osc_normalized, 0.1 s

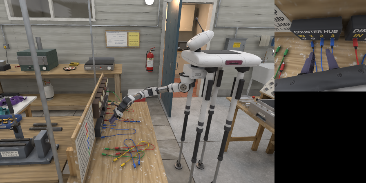R 906 142 117, 63 17 -76, 24 -97 -2, 32. Base. Camera 806 1383 889, -9 -92 -37, -100 9 1

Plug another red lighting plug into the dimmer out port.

[-0.114, -0.017, 0.011, -0.001, -0.007, 0.170, 0.42, 0.000, 0.000, 0.000]
